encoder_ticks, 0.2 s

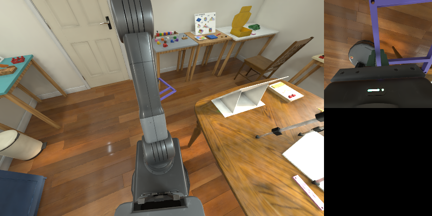R joints -11 38 95 0 48 -24, 520 25 136, 0 0 -100, 57 -82 0, 13. Torso joints 440. Base. Camera -94 -5 725, 61 -5 -79, -8 -100 0
1920,2480,3124,2050,2589,1778,13,440,0,0,2048

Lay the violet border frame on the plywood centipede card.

1920,2480,3125,2048,2589,1780,0,440,19,4,2034
